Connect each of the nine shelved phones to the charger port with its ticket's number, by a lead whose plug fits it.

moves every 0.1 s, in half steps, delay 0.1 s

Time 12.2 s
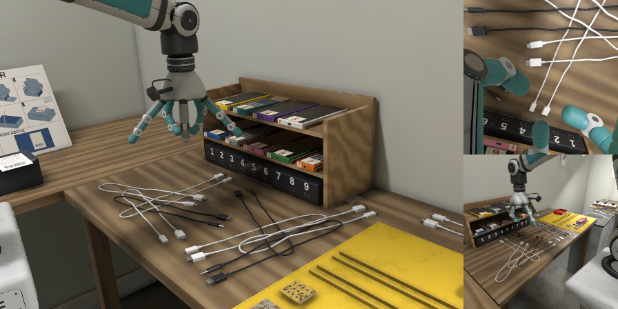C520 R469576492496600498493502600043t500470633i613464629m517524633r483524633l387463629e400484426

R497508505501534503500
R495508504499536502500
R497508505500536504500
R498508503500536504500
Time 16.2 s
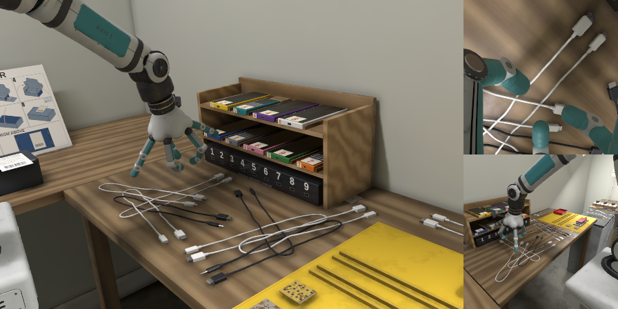C520 R463597508518596520546509411043t500470633i613464629m517524633r483524633l387463629e397483428

R498502499500510500500
hold
hold
hold
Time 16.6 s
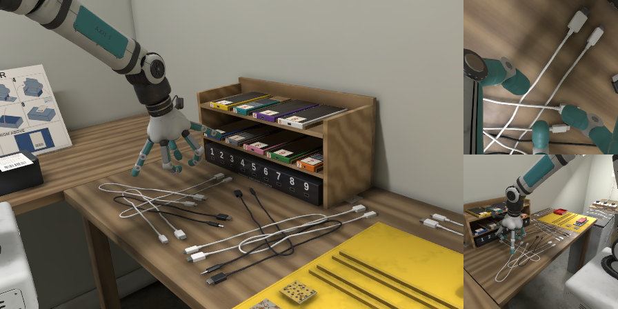C520 R463597509521596518537510408043t500470633i613464629m517524633r483524633l387463629e397484428

Ri498500501r505493503l500500499
Ri488504509r504495503l509503507
Ri479507514r502497504l521507515
Ri479507513r499502505l521507514
Ri478507511r498503505l522507512
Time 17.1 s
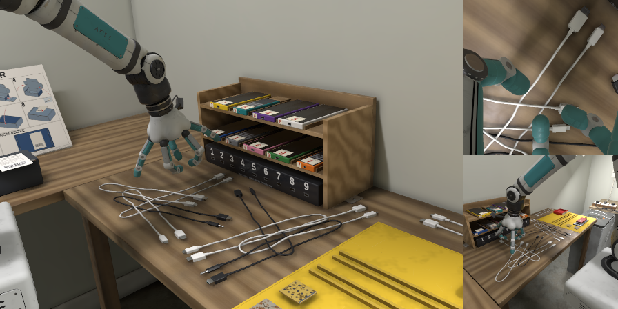C520 R463597509521596518537510408040t500470633i599468639m517524633r486520637l399467638e397484428

Ri477507509r497504505l523507510
Ri477508507r497504505l523508508
Ri476508505r497504505l524508506
Ri476508503r497504504l524508504
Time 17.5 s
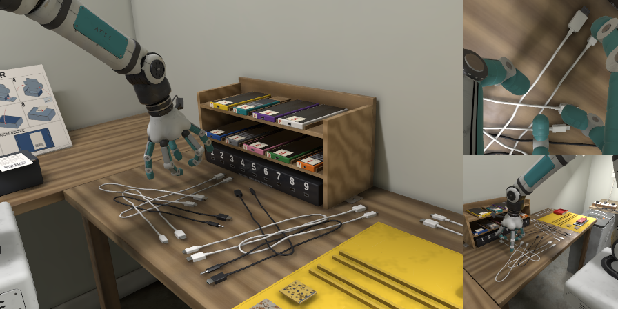C520 R463597509521596518537510408043t500470633i575475649m517524633r483524643l423475650e397484428

Ri476508501l524508502
Ri476507499l520506500
Ri477507497l514504498
Ri477507495l509503497
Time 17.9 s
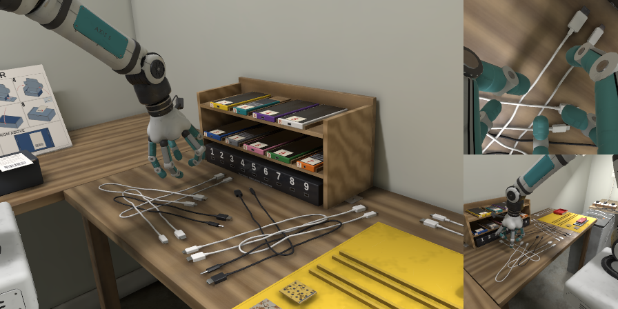C520 R463597509521596518537510408046t500470633i543486651m517524633r480528647l453485653e397484428

Ri478507493l507502497
Ri479507491l507502497
Ri480507490l507502496
Ri481506488
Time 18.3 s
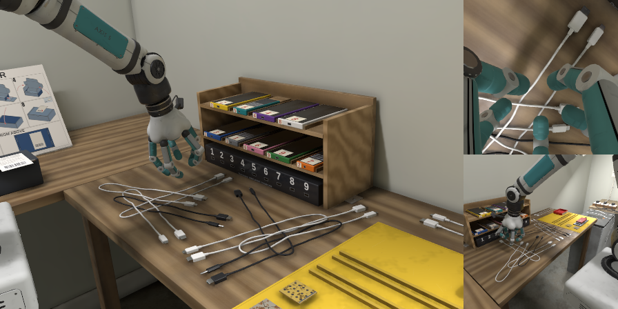C520 R463597509521596518537510408046t500470633i517494643m517524633r480528647l463488649e397484428

Ri482506487l503501498
Ri483505485
Ri485505484
Ri486505483
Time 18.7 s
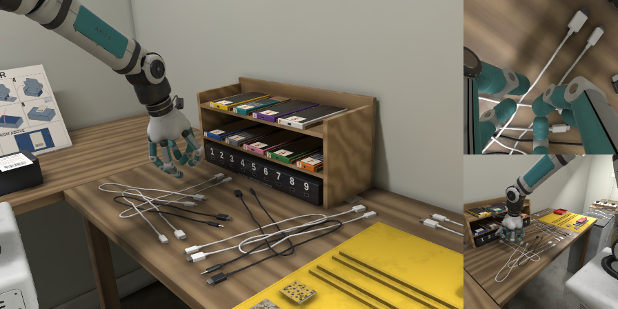C520 R463597509521596518537510408046t500470633i495501627m517524633r480528647l467489647e397484428

Ri488504482
Ri490503482
Ri494502485
Ri497501488
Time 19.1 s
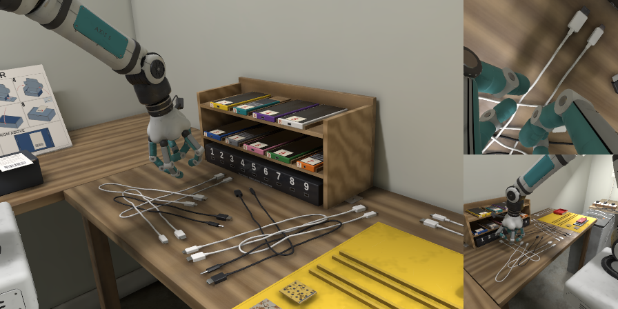C520 R463597509521596518537510408046t500470633i481506606m517524633r480528647l467489647e397484428

Ri499500490
Ri500500493
hold
hold
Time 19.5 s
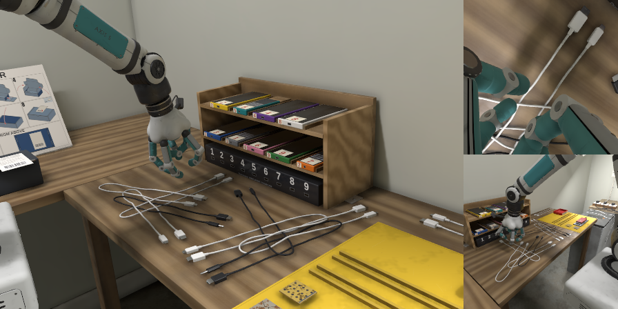C520 R463597509521596518537510408046t500470633i480506595m517524633r480528647l467489647e397484428

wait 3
Rr506491500l510503500
Rr506492502l510503502
Rr512483491l520507491
Rr513483490l520507490
Rr512483489l520507489
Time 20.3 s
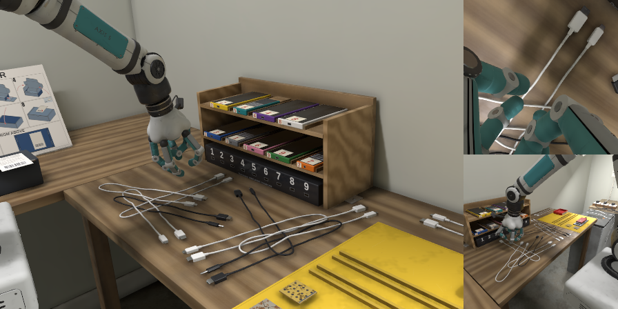C520 R463597509521596518537510408036t500470633i480506594m517524633r489515644l482494644e397484428

Rr511485487l518506487
Rr510485486l517506486
Rr508485485l516508485
Rr505484484l514509484
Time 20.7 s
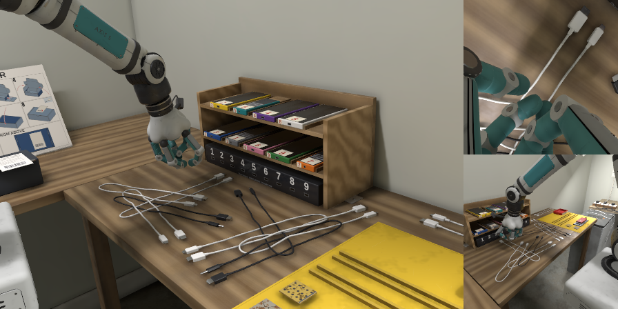C520 R463597509521596518537510408027t500470633i480506594m517524633r504504632l500494633e397484428

Rr504484484l513511484
Rr502484484l512512484
Rr501484483l511512483
R500498500501500498500r500483483l510513483
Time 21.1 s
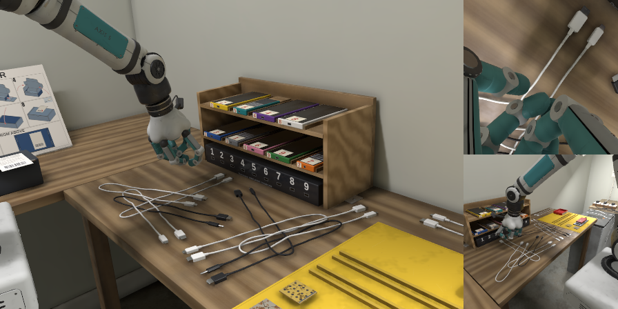C520 R463597509521596518537510408030t500471633i480506594m517524633r511502626l507493627e397484428

R509502505504500497500r499483483l510513483
R520510513506500497500r499484483l509514483
R533518523510502494500r498484483l509514483
R542522532513500489500r498484483l508514483
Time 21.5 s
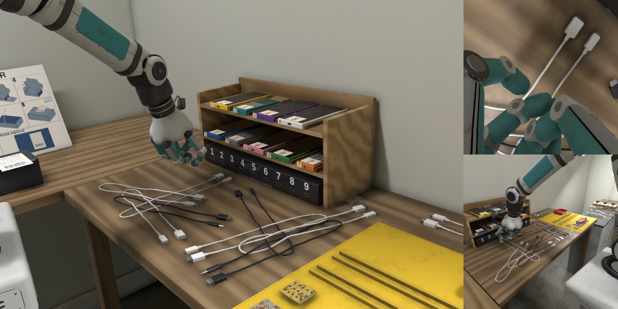C520 R466599511523595521537512408033t500470633i480506594m517524633r514501621l510492621e400485431

R545524534516500488500r497484483l508514483
R544524532515500490500r497484483l508514483
R536518525511500492500r497484483
R526512519508502493500r497484483l507515483
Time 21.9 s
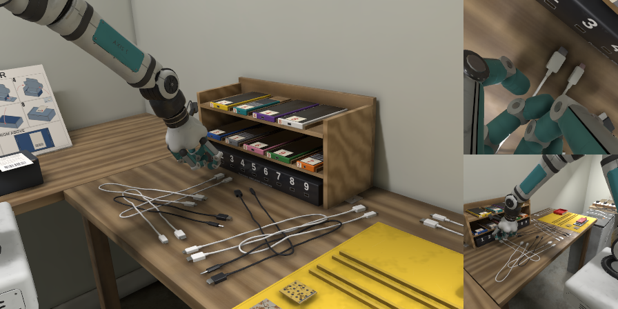C520 R475604519529591530538518409033t500470633i480506594m517524633r515500618l511491619e404488436

R511504509
R502500501503500499500
Rr497484483l507514483
hold
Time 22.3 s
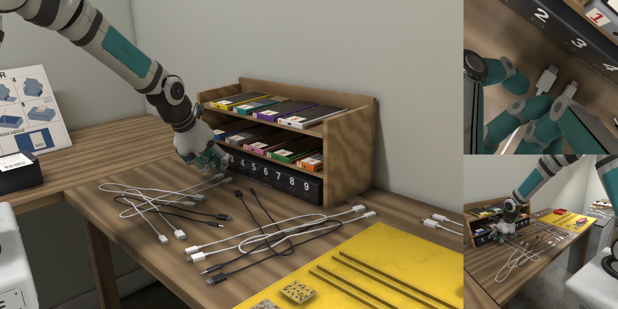C520 R478606522531589533538520410034t500470633i480507593m517524633r515500617l511491618e407489438

Rr497487488l506512487
Rr497487488
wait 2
Rm496494502
hold
Rm492489492
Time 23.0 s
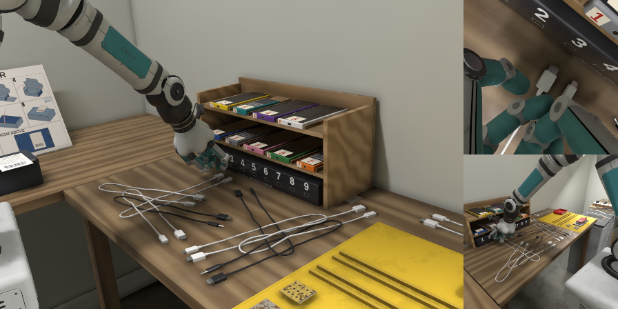C520 R478606522531589533538520410032t500470633i479507593m516522634r515500617l511491617e407489438

Rm492489492
Rm492490491
Rm493490491
Rm493490490r497488487l505512488
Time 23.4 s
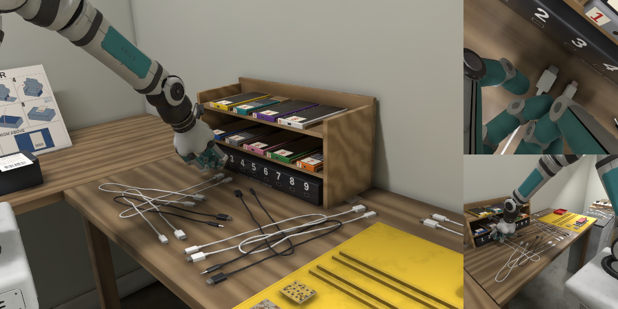C520 R478606522531589533538520410026t500470633i479507593m511514630r515500616l511491617e407489438

Rm492491490
Ri501500501m492491490l505512488
Rm492491490l505512488
hold
Rm492491490r497488488l505512488
R501498498m495495495r498493494l503507493
R507508499499502497500
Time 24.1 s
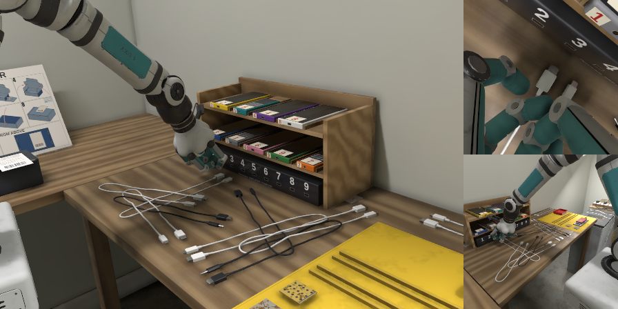C520 R478606522531589533538520410023t500470633i479506591m509510630r515500615l511490616e407489438

R513518501497504496500
R518526505496504495500
R518532505496504495500
R511528504497502498500
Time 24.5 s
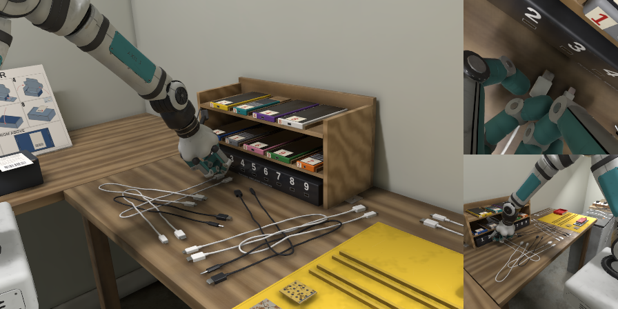C520 R482611523535589530536517408023t500470633i479506591m509511630r515500615l510490616e409491441

R503518502
R495508504
R491502509
R488500509502502501500
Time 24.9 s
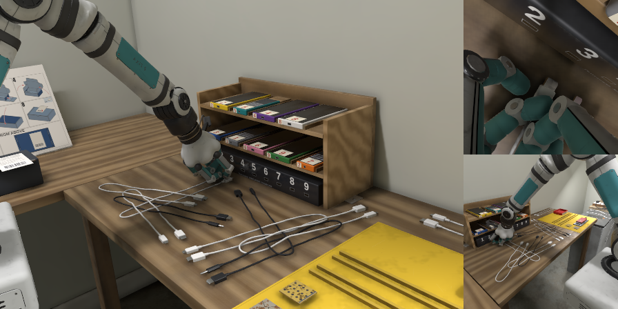C520 R482615525535589529536516408023t500470633i479506591m509511630r515500615l510490616e411494445

R489498508
R491496500503500502500
R494494494
R497494494503500502500
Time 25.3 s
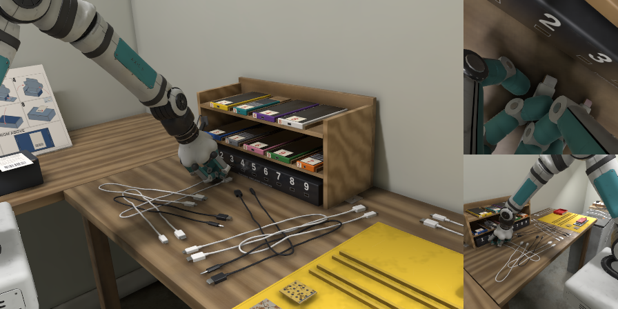C520 R480615525534589530535518408023t500470633i479506591m509511630r515500615l510490616e410493445

hold
hold
hold
R499500497502492501500
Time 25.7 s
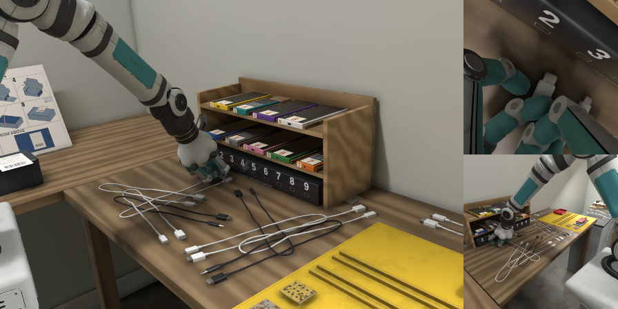C520 R480615525534589531535519408023t500470633i479506591m509511630r515500615l510490616e410493444

R500502496502486501500
R503502495502488501500
R502504497501494503500m495495495
hold
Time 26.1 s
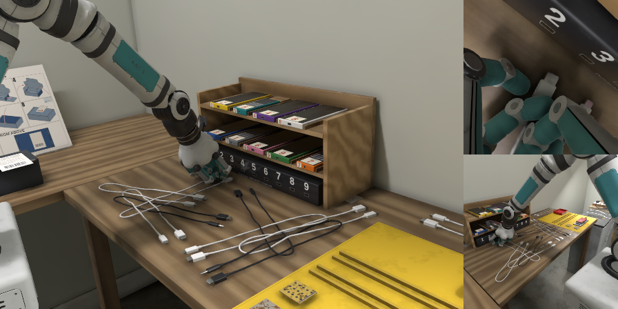C520 R480615525530589534542520411023t500470633i479506591m509510630r515500615l510490616e411493444

Rm494496495
hold
hold
hold
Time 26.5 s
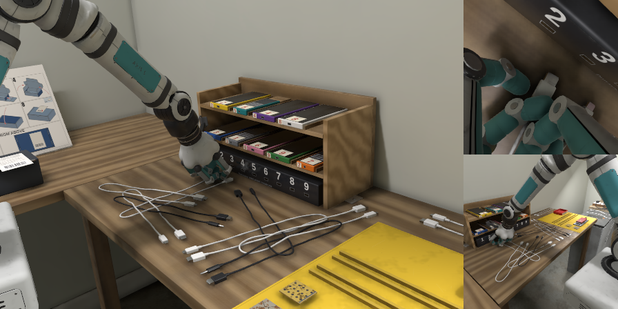C520 R480615525530589534542520411022t500470633i479506591m509509630r515500615l510490616e412494444

Rt500509500r498493494
Rt500505505
Rt500506504
Rt500512495r498493493
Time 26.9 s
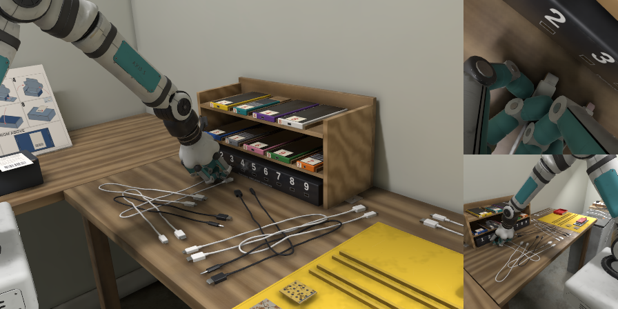C520 R480615525530589534542520411018t500476634i479506591m508509630r515500615l510490616e412494444

R500506496500500500500t500513494
Rt500513493
Rt500512493
Rt500512493m495495494
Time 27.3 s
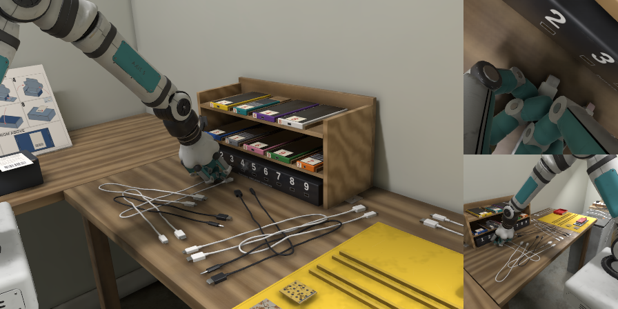C520 R480615525530589535542521412015t500483633i479507591m508511631r514500615l510490616e411493444

Rt500512493
Rt500512493
hold
hold
hold
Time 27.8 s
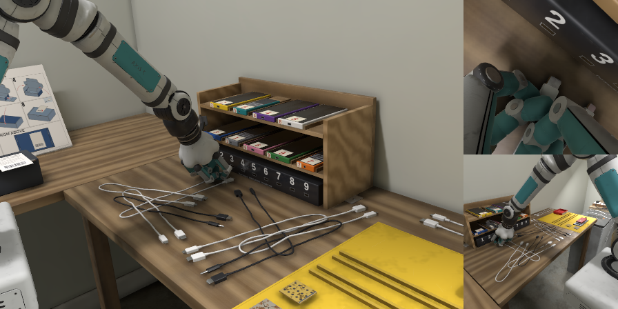C520 R480615525530589535542521412014t500485633i479507591m509513631r514500615l510490616e411493444

Rm495492493
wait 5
R500510496
hold
hold
